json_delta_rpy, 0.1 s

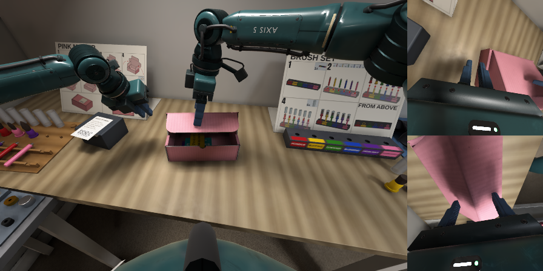R 505 13 954, 0 17 -99, -100 0 0, 74. L 557 184 920, 44 -24 -87, -1 -97 26, 16. Base. Head 0 42. Camera 112 -1 1220, 74 0 -67, -1 -100 0

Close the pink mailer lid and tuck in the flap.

{"left": {"position": {"x": 10.0, "y": -3.2, "z": -5.0}, "rotation": {"roll": -2.5, "pitch": 2.8, "yaw": -1.2}}}
